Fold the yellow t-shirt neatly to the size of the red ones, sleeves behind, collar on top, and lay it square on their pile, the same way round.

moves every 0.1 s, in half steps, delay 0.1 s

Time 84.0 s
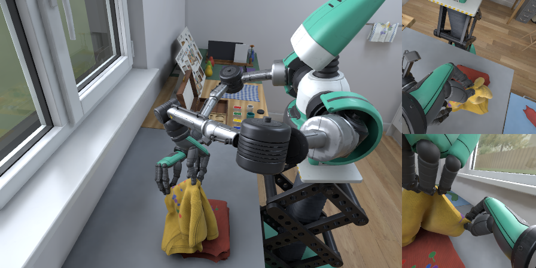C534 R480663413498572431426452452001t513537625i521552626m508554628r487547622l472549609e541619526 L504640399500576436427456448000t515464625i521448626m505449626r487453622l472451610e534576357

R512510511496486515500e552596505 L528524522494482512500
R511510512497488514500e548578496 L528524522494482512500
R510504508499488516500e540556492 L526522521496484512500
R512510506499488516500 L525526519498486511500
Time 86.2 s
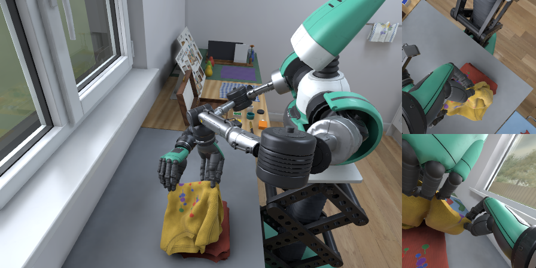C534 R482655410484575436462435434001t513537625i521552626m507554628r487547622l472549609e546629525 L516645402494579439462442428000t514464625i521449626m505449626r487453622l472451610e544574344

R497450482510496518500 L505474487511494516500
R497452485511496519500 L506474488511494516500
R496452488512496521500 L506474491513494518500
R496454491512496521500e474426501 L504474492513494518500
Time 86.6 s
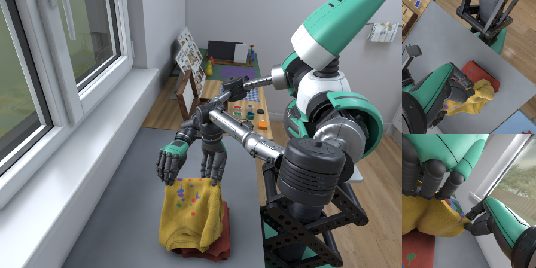C534 R481646407477577440472436429001t513537625i521552626m507554628r487547622l472549609e540617525 L517641400488583445471444422000t514464625i521448626m505449626r487453622l472451610e553576336

R496454491511496519500e477428499 L503474493514494517500
R495456493511496519500e486448497 L504474495513494515500
R495462496511496516500e492474496 L503476498514494513500
R494464499512496514500e495480496 L502476499512494511500
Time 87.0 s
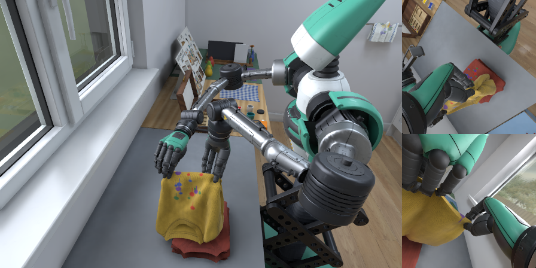C534 R480637406468578446482439423001t514537625i521552626m507554628r487547622l472549609e537606525 L518636399480586452481449416000t514464625i521448626m505449626r487453622l472451610e562579330

R495468503512496511500e494478499 L501476502513494508500
R496468508513496508500 L501474509512494504500
R496472515513496505500 L500476517512494499500
R495472525514496503500 L497474527510492498500
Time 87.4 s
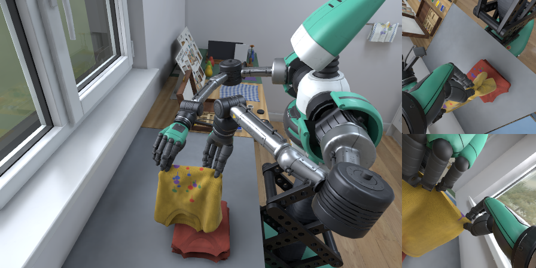C534 R479631407464580452489445417001t514537625i521552626m507554628r487547622l472549609e536601525 L518631400478589460487456411000t514464625i521448626m505449626r487453622l472451610e565581329

R497474534513496501500 L497474538512494496500
R496474539513496498500 L497476546513494494500
R499478544515496497500 L496478551512494492500
R497478548514498495500 L496480554510496490500e467468526
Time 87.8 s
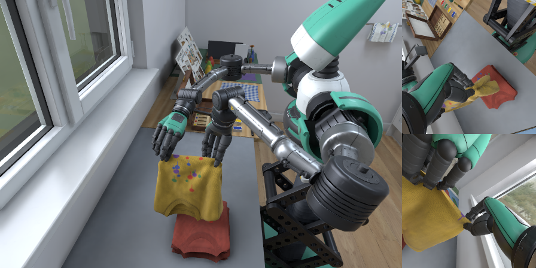C534 R478626414465584459491453412001t514537625i521552626m507554628r487547622l472549609e537598529 L517626409483593466490464407000t514464625i521448626m505449626r487452622l472451610e560577332

R498482553513498494500 L495480559510496490500
R495486557513498494500 L495484559510496490500
R495490557513498494500 L496490561510496490500
R494492555514498495500e509484523 L495494559510498490500
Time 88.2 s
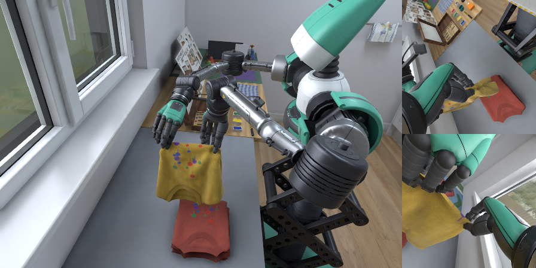C534 R478623427469589467490463408001t514537625i521552626m507554628r487547622l472549609e539595534 L516623422491596473490472404000t514464624i521448626m505449626r487452622l472451610e552571338

R494496555514498495500e512484524 L495498559510498493500
R494500558512500496500e512488524 L494500562509498496500
R493502563512500496500e514494527 L492502566510498498500
R493508568512500496500e515498529 L495508569510500498500
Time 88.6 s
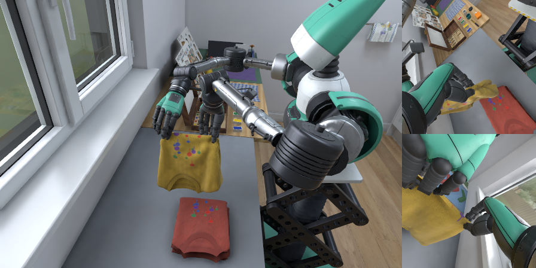C534 R477622437471592474490470405001t514537625i521552626m507554628r487547622l472549609e541593540 L515622434495598478490478403000t514464624i521448626m505449626r487452622l472451610e545568346

R490508570510500498500e516500530 L493510571509500499500
R490510573509500499500e519500531 L491512572507500500500e464488549
R491514575510500500500 L492514573507500500500e463494552
R491512575510500500500 L492512576508500502500e466494553
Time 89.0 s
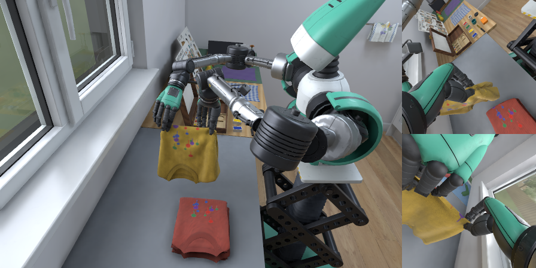C534 R475624452473594480490477403001t513537625i521552626m507553628r487547622l472549609e545593546 L514625448497599484490483402000t514463624i521448626m505449626r487452622l472451610e537566356

R491518575509500499500 L492518573508500502500e467500554
R488514574509500499500 L490516573508500502500e470500555
R491518572509500499500 L490518570508500502500e473502555
R490516570507500500500 L492516569507500503500
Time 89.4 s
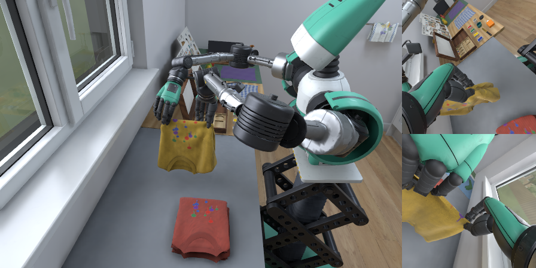C534 R473628469473595487490484402001t513537625i521552626m507553628r487547622l472549609e549594552 L511629466496599490490489401000t514463624i521448626m505449626r487452622l472451610e531566368

R491516567507500500500 L493518563507500503500i498523489
R493516563507500500500 L493518561506500501500
R494516558507500500500 L493516556506500501500
R494516551506500498500 L494514551506500501500
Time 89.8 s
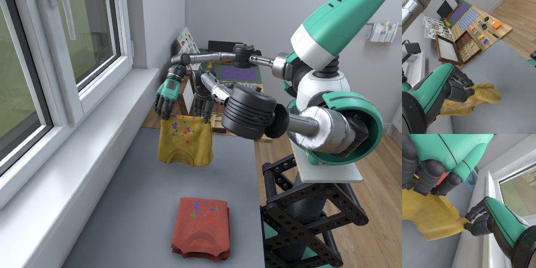C534 R472631481473596491490488401001t513537625i521552626m507553628r487547622l472549609e553596556 L510632477496600492490492401000t514463624i521448626m505448626r487452622l472451610e526569378

R494508531504500499500 L497510531
R498502511 L498504511
hold
hold
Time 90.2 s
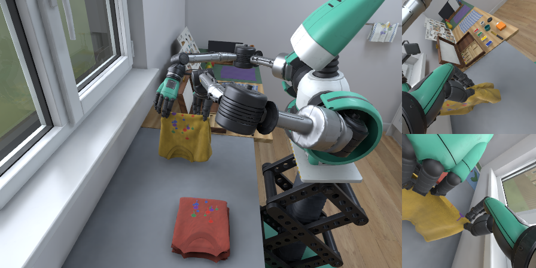C534 R471633487473596493490490401001t513537625i521552626m507554628r487547622l472549609e554596557 L509634483496600494490494401000t514463624i521448626m505448626r487452622l472451610e525570382

hold
hold
hold
hold
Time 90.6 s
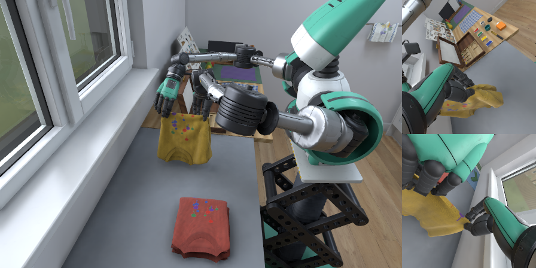C534 R471633487473596493490490401001t513537625i521552626m507554628r487547622l472549609e554596557 L509634483495600495490494401000t514463624i521448626m505448626r487452622l472451610e525570381

L502498499
hold
hold
hold
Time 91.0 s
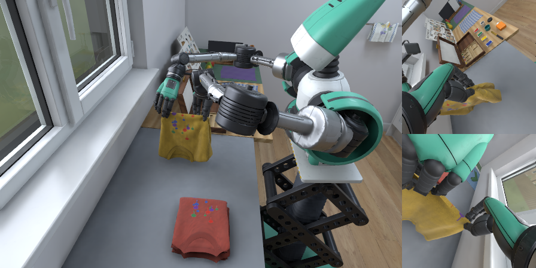C534 R471633487473596493490490401001t513537625i521552626m507554628r487547622l472549609e554596557 L509634483495600495490494401000t514463624i521448626m505448626r487452622l472451610e525570381

hold
hold
hold
hold
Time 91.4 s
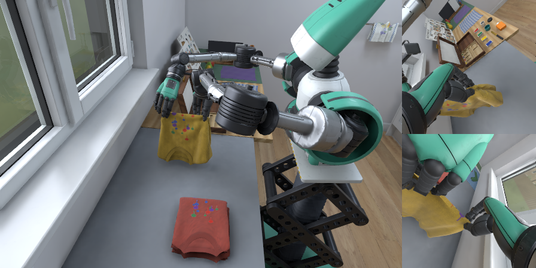C534 R471633487473596493490490401001t513537625i521552626m507554628r487547622l472549609e554596557 L509634483495600495490494401000t514463624i521448626m505448626r487452622l472451610e525570381

hold
hold
hold
hold
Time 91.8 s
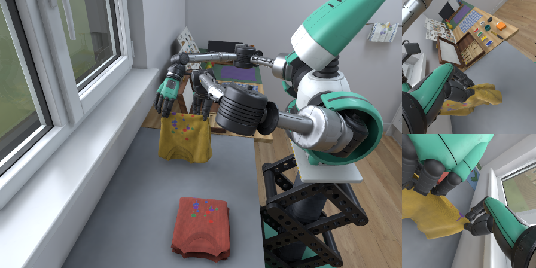C534 R471633487473596493490490401001t513537625i521552626m507554628r487547622l472549609e554596557 L509634483495600495490494401000t514463624i521448626m505448626r487452622l472451610e525570381

hold
hold
hold
hold
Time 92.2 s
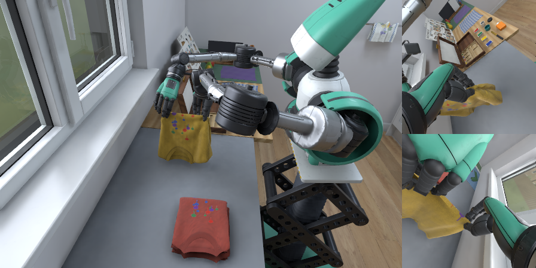C534 R471633487473596493490490401001t513537625i521552626m507554628r487547622l472549609e554596557 L509634483495600495490494401000t514463624i521448626m505448626r487452622l472451610e525570381

hold
hold
hold
hold
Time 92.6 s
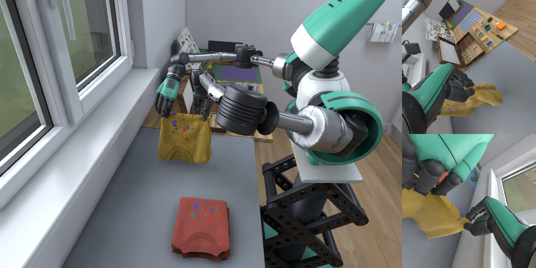C534 R471633487473596493490490401001t513537625i521552626m507554628r487547622l472549609e554596557 L509634483495600495490494401000t514463624i521448626m505448626r487452622l472451610e525570381

R503508508 L503506508e500496507
R503516515e507500507 L503514515502500499500e497500517
R502524520502500499500 L504520519
R502522520503500501500 L504520519
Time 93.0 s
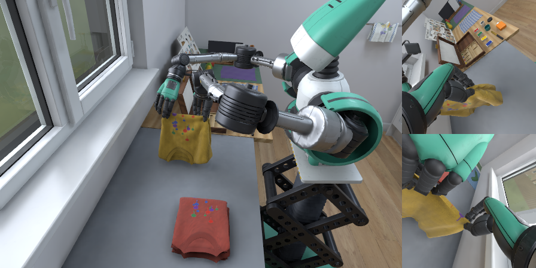C534 R471635489473596493489490401001t513537625i521552626m507554628r487547622l472549609e555596558 L510636485496600495489495401000t514463624i521448626m505448626r487452622l472451610e525570384

R504528517 L506526515502500499500
R502524513503500501500 L504524512
R500522507504500499500 L500522507503500501500
R501522502 L500520500503500501500
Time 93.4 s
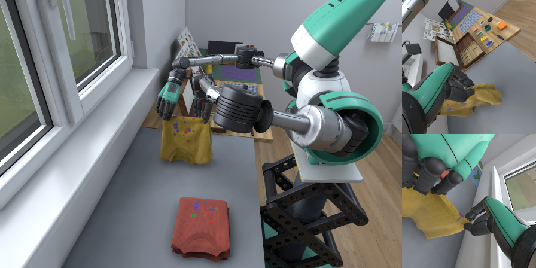C534 R471640492473596495489492401001t513537625i521552626m507553628r487547622l472549609e556598559 L510640488496600496489496401000t514463624i521448626m505448626r487452622l472451610e524573386

R500520490503500498500 L500518490
R499518481504500499500 L499516481503500501500
R498514472 L499516474
R498512470503500501500 L498514470502500499500
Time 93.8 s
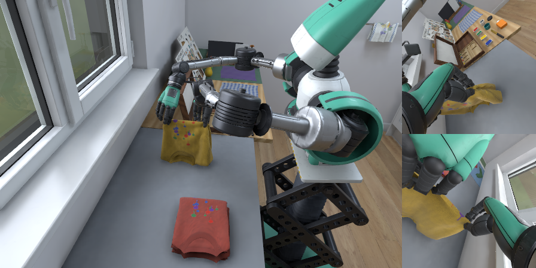C534 R471645489474597498489495401001t513537625i521552626m507553628r487547622l472549609e554599557 L510645485496600498489497401000t514463624i521448626m505448626r487452622l472451610e524575383

R498514470504500499500 L497514471502500499500e503508473
R498514472 L496514473e505504475
R497514475503500501500 L498516477503500501500e504506478
R498514480503500501500 L500516478e504506478
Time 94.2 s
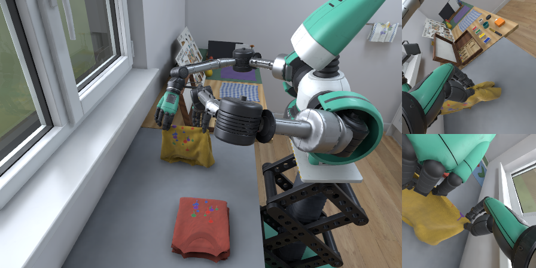C534 R471648484474597500489497401001t513537625i521552626m507553628r487547622l472549609e552600554 L509648480497600499489498401000t514463624i521448626m505448626r487452622l472451610e524576378

R499514481503500501500 L499514481
R499512484503500501500 L497512482
R499510484503500501500 L499510484502500499500
R500508486 L500508486
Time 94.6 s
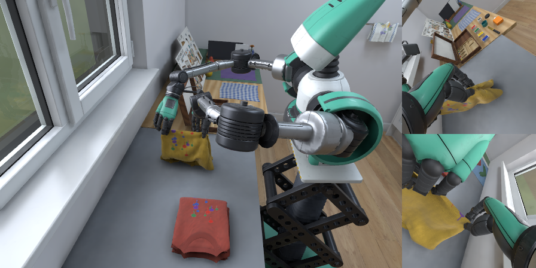C534 R470651481474597502489499401001t513537625i521552626m507553628r487547622l472549609e550600551 L509651476496600500489499401000t514463624i521448626m505448626r487452622l472451610e525578374

R500506490
R501502497
L501500502
hold
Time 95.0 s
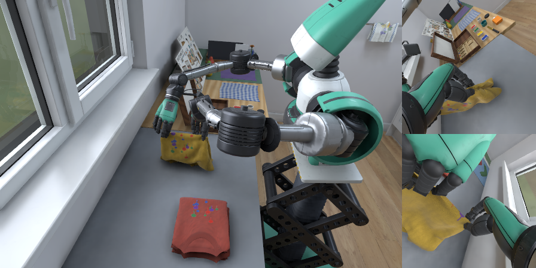C534 R470652479474597503489500401001t513537625i521552626m507553628r487547622l472549609e549601551 L509651475497600500489500401000t514463624i521448626m505448626r487452622l472451610e525579373

L500500500
hold
hold
R501500504 L501500504
R501500512e503492505 L502502510
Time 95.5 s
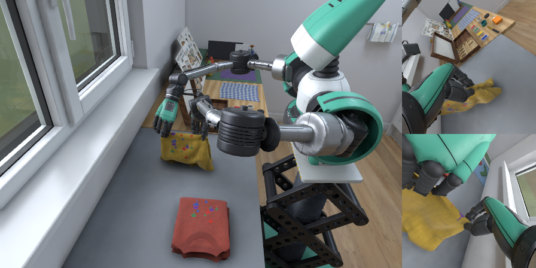C534 R470652479474597502489500401001t513537625i521552626m507553628r487547622l472549609e549601551 L509652475497600500489500401000t514463624i521448626m505448626r487452622l472451610e525579374

R503502518 L503502518
R502502520 L504502519
R504506519 L503504522
R502504520502500499500 L503504522
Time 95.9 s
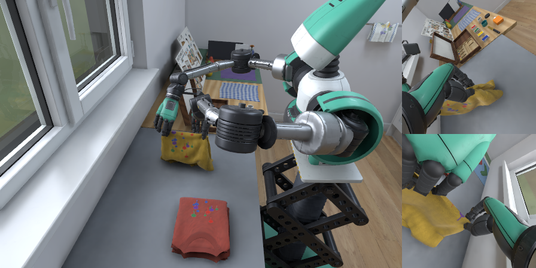C534 R471653483474597502489500401001t513537625i521552626m507553628r487547622l472549609e551600553 L509653479497600500489500401000t514463624i521448626m505448626r487452622l472451610e524579377

R503504522 L503504522
R503504525 L503504522
R503504522 L503504522
R502504520 L502504520
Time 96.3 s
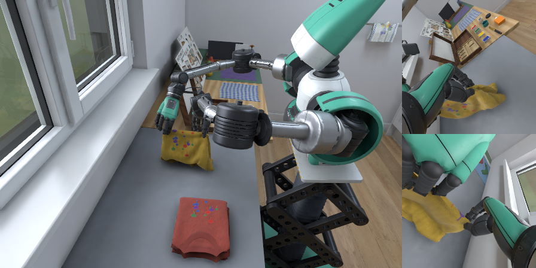C534 R471653488475597503489500401001t513537625i521552626m507553628r487547622l472549609e553601555 L510653483497600500489500401000t514463624i521448626m505448626r487452622l472451610e523580382

R503502518 L501502516
R503502515 L502502513501502502500
hold
L502500503
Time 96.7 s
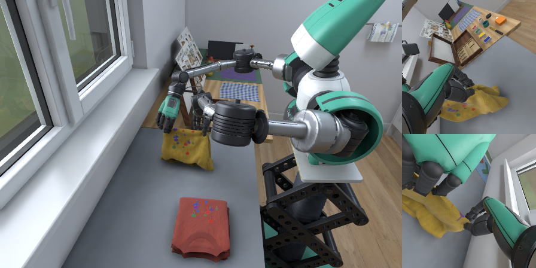C534 R471654491475597503489500401001t513537625i521552626m507553628r487547622l472549609e554601556 L510654486496600501488500401000t514463624i521448626m505448626r487452622l472451610e522580384

hold
hold
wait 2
R499486498 L499486496e503484501
R498472494498500501500 L500472493497498499500e505476494
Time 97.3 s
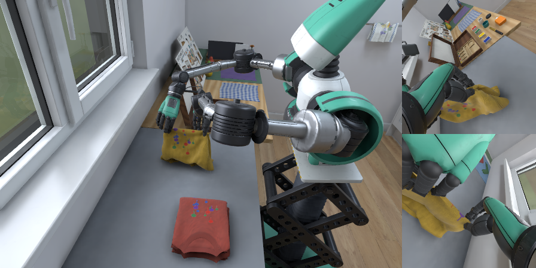C534 R471653491475597503489500401001t513537625i521552626m507553628r487547622l472549609e554601556 L510653486496600501488500401000t514463624i521448626m505448626r487452622l472451610e522579384

R498460490 L498460490e506476488
R500458486497500499500 L500458486
R497456482496500501500 L499456481
R498456480e494480495 L497456478497500499500
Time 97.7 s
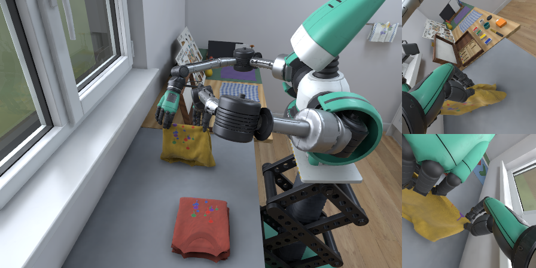C534 R471645488474597501489498401001t513537625i521552626m507553628r487547622l472549609e553599556 L510645483496600500489499401000t514463624i521448626m505448626r487452622l472451610e524575381

R497462475497500502500e492480491 L497462475
R498464472 L498466472497500499500
R498472470497500499500 L499470467
R496474466496500501500 L498474465
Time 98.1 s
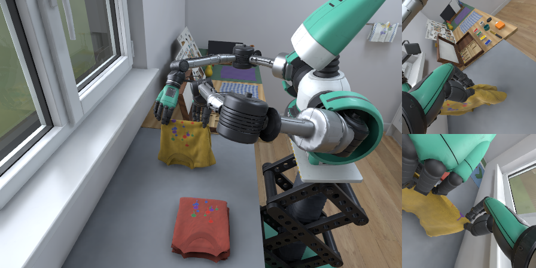C534 R470638482473596499489496401001t513537625i521552626m507553628r487547622l472549609e551595554 L509638478497600498489498401000t514463624i521448626m505448626r487452622l472451610e526572376

R497480463 L495480465497500499500
R497484463497500499500 L495484465
R496488466497500499500 L497486468
R498492472 L499490471
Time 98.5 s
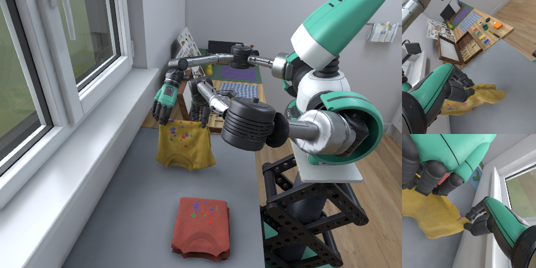C534 R469635475474596497489494401001t513537625i521552626m507554628r487547622l472549609e548595550 L508634470497600497489497401000t514463624i521448626m505448626r487452622l472451610e528572369

R500494483498500501500 L500496483
R501498497 L499500496
R502502513 L502504513e497490514
R502508528 L502506528e493490525
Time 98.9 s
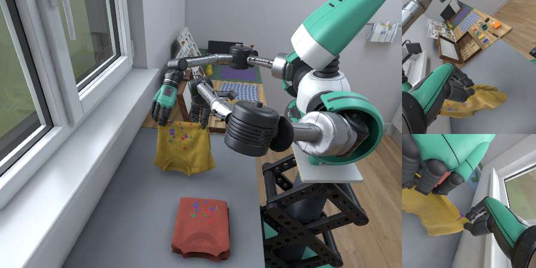C534 R469634473473596496489493401001t513537625i521552626m507554628r487547622l472549609e548595550 L508634469497600497489497401000t514463624i521448626m505448626r487452622l472451610e529572368

R505510538503500501500 L505510538
R504512541 L505512543501500502500
R506516544504500499500 L506516544
R505518545e516502520 L506518547
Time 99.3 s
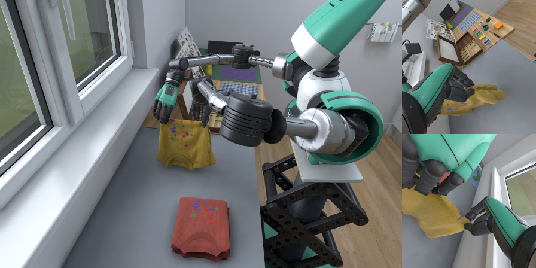C534 R470637482473596498489495401001t513537625i521552626m507554628r487547622l472549609e551596554 L509637477496600497489497401000t514463624i521448626m505448626r487452622l472451610e526572376

R505522550503500498500e520502522 L507522549502500499500
R505524550e519506521 L505526550
R505528550504500499500 L505528550503500501500
R505532550 L507532549e491508547
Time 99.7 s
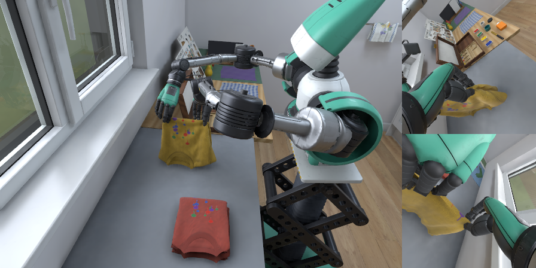C534 R471642492474597500489497401001t513537625i521552626m507554628r487547622l472549609e555597558 L510642487497600498489497401000t514463624i521448626m505448626r487452622l472451610e523574385

R507538549504498499500 L507536549503500501500e493510546
R505540550504500499500 L507542549503498501500
R506544547504500499500 L506546547
R505548545 L505548545503500501500
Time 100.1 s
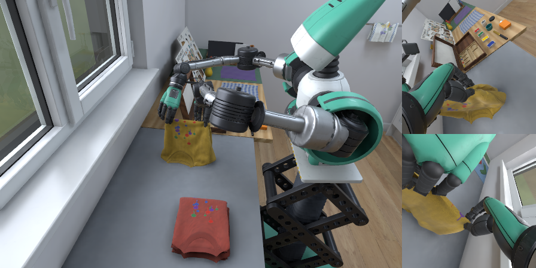C534 R473652503474597503489500401001t513537625i521552626m507553628r487547622l472549609e559600561 L511652499497600499490499401000t514463624i521448626m505448626r487452622l472451610e522578395

R504552544 L506550544
R504554544 L506554544
R506554540 L506554540e501528548
R505554538 L503554537
